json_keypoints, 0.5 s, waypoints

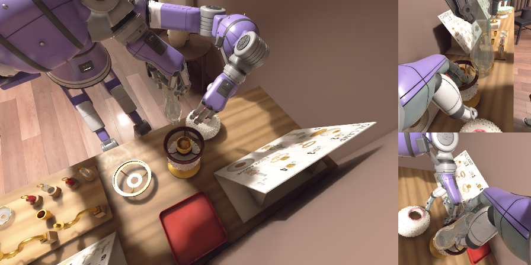R 493 98 333, 1 0 -100, 84 54 1, 29, tips 15 23 124, 24 68 125, 6 68 125, -10 43 56. L 521 181 208, -35 -20 -92, -46 89 -2, 58, tips 15 -11 124, 24 -84 125, 6 -84 125, -10 -40 66. Camera 778 -81 672, -36 38 -85, 65 76 7
{"right": {"points": [491.6, 98.0, 453.4, 471.8, 84.8, 333.3, 513.3, 111.6, 333.6], "thumb": [15.1, 23.4, 123.9], "index": [24.0, 67.5, 125.0], "middle": [5.9, 68.1, 125.0], "ring": [-10.0, 42.5, 56.0]}, "left": {"points": [562.3, 205.4, 318.1, 502.7, 216.2, 207.4, 539.0, 146.8, 208.7], "thumb": [14.9, -10.7, 124.5], "index": [23.7, -83.7, 125.4], "middle": [5.9, -84.3, 125.0], "ring": [-9.9, -40.3, 66.2]}}

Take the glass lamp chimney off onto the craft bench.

{"right": {"points": [439.5, 107.4, 397.9, 427.1, 95.5, 277.8, 452.2, 119.8, 277.9], "thumb": [17.1, 47.3, 117.0], "index": [22.0, 56.6, 122.2], "middle": [6.2, 56.4, 120.3], "ring": [-10.0, 43.3, 56.0]}, "left": {"points": [566.2, 112.2, 333.0, 567.9, 158.3, 215.2, 526.2, 90.1, 215.1], "thumb": [15.4, -9.3, 124.4], "index": [23.6, -84.2, 125.4], "middle": [5.9, -84.7, 125.0], "ring": [-9.9, -40.3, 66.6]}}
